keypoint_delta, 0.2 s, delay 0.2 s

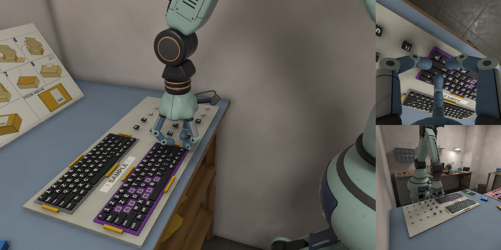R -29 398 563, -1 100 0, -33 -1 -94, 26, tips 0 -21 132, 18 11 133, -18 11 133. Base. Camera 435, -1 52 85, 100 2 0

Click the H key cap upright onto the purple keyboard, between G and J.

R536500602500500497502500506t500500500i500500500m500500500
